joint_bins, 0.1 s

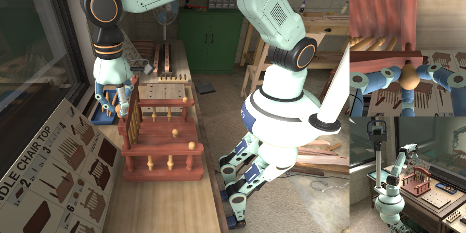R joints -24 41 59 -3 75 -35, 573 251 318, 0 0 -100, 50 87 0, 23, tips 0 -19 146, 19 11 146, -15 9 146. Torso joints 301. Base. Camera 439 707 633, -3 -79 -61, -100 3 1

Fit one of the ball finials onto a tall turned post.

128 128 131 128 125 128 14 128 128 128 128 128 128 128 128 128 128 128 128 128
